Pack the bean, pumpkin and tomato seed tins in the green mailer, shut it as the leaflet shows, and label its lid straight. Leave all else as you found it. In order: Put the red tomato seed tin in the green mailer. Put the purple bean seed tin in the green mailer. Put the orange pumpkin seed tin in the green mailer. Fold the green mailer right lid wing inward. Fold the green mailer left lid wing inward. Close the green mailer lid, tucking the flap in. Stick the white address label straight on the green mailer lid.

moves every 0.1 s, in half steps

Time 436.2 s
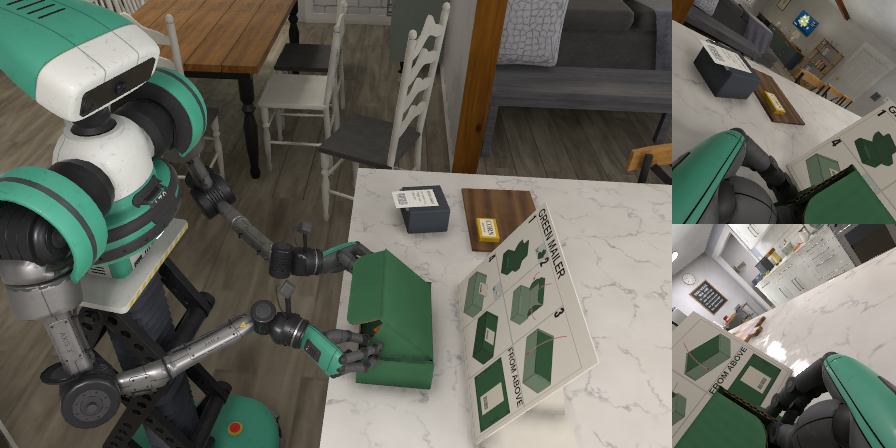C539 R516717423594522527526507404000t516539625i525552626m505553625r490543556l478542551e392710396 L524716479587522455456493411006t516468625i518448626m508447625r490457556l478458551e420710544

Lt499504499i500490500m501490500r500502503l500501504
Lt499508499i502486501m501488501r500503504l500501503
Lt499508498i503488500m499490501r500501505l501502505
Li503493500r500501503l500500503
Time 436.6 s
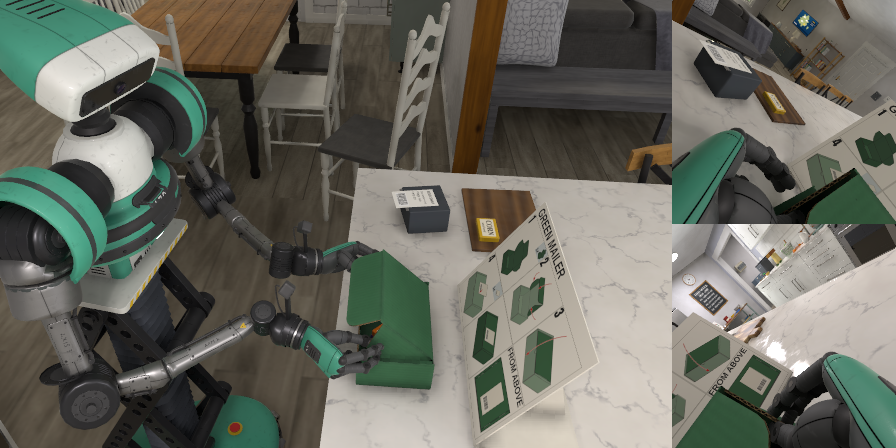C539 R516717423594522527526507404000t516539624i523552626m505553625r490543556l478542551e392710395 L524717480587522455456493411025t515475624i520436626m508434625r490459560l478460554e420710544

Rt496529486i497486494 Lt500501500l500499503
Lt500497501i502499500m499500500r500500502l500500502
Lt500496501r500500502
Lr500500502
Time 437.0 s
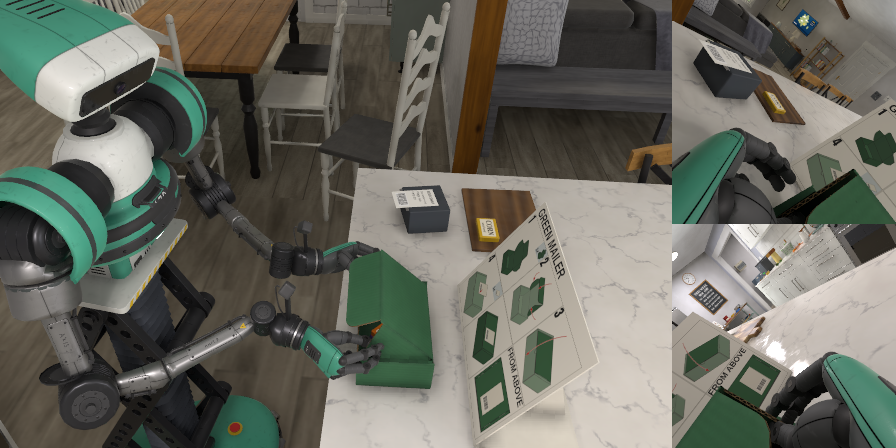C539 R516717423594522527526507404000t516539624i525552626m505553625r490543556l478542551e392710395 L524717480587522455455493411026t515475624i523434625m507433625r490460563l478460558e420710544

L492498502t500498500r500500502l501500501
L471494504r500500502
L458488515r500500502
L461486535l500501501
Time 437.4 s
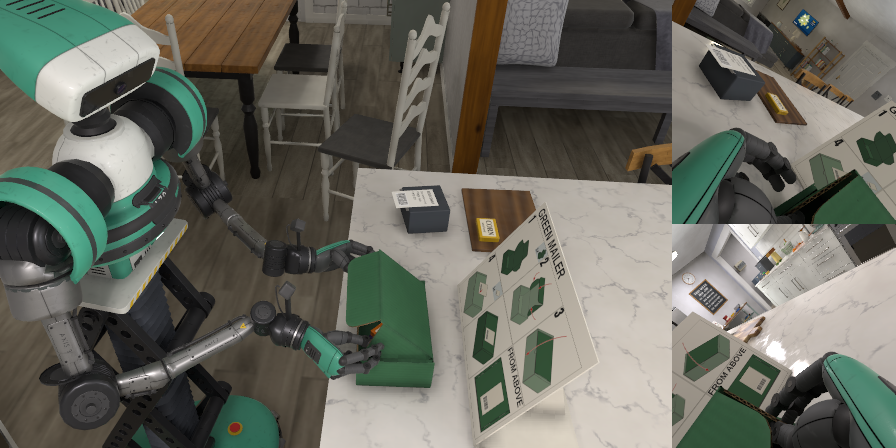C539 R516717423594522527526507404000t516539624i525551625m505553625r490543556l478542551e392710395 L519716481586523455455493411027t514475625i523434625m507433625r490460565l479460559e416710546

L482478557501500502500t501497500e483480558
R500502496t495530486i496489495m500493496 L507464574504504509500t502491499
Ri496491496m501496498 L534448570507510521500t502482498
Rt504534485i496491496m500495497 L561434551512516532500t503472497
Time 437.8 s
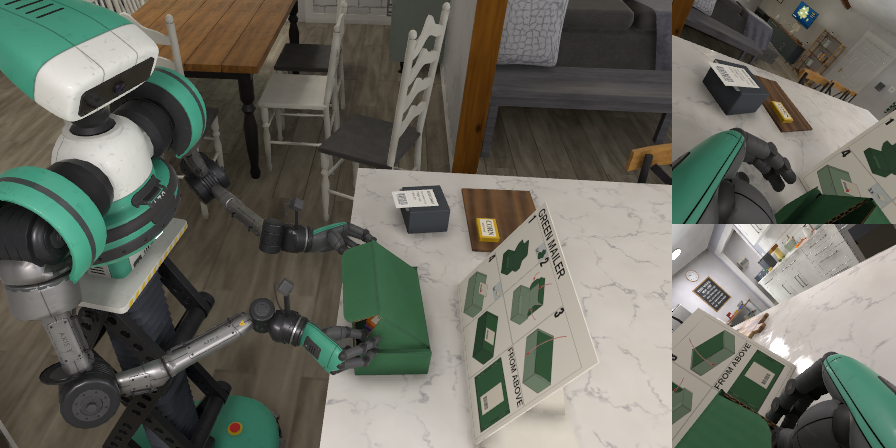C539 R516717426593522530528508404000t514533626i523546623m505546621r490543556l478541551e392710396 L519710490583530452453492412050t513498625i523434625m507433625r490460566l478461559e416706556

L574428523516522539500t503463497e594468523
Rt505531486i497488494m499492495 L573438477518530544500t501487498e617468490
Rt505529487i497486493m499490494 L565452446518530544500t500503501e621470458
Ri497487494 L556466421518530544500t499508501
